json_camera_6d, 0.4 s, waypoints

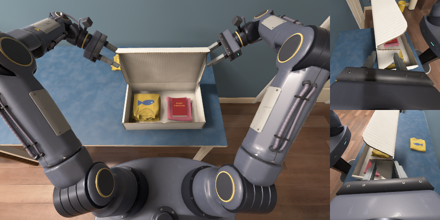R 177 -217 653, -80 41 44, -23 -89 40, 51. L -194 -212 651, 81 38 45, -20 89 -40, 51. Base. Head 0 60. Camera 738, 0 -49 -87
{"right": {"position": [0.177, -0.217, 0.653], "rotation": [-0.550, -0.222, -0.805, -0.230, -0.886, 0.402], "gripper": 0.051}, "left": {"position": [-0.194, -0.212, 0.651], "rotation": [0.556, -0.238, -0.796, -0.197, 0.893, -0.405], "gripper": 0.051}, "base": [0.000, 0.000, 0.000], "head": [-0.001, 1.051]}

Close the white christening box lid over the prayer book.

{"right": {"position": [0.174, -0.197, 0.647], "rotation": [-0.513, -0.137, -0.848, -0.250, -0.921, 0.300], "gripper": 0.051}, "left": {"position": [-0.191, -0.191, 0.645], "rotation": [0.522, -0.147, -0.840, -0.228, 0.925, -0.303], "gripper": 0.051}, "base": [0.000, 0.000, 0.000], "head": [-0.001, 1.051]}
